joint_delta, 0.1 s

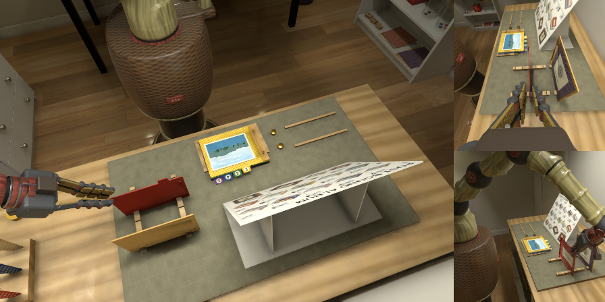R joints 35 51 3 81 30 75 -143, 590 -232 172, -6 64 -77, 100 4 -4, 14. Torso joints 286. Base. Camera 943 12 831, -51 11 -85, 28 96 -4

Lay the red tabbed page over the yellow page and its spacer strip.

R488500516519514465490500 B500500500
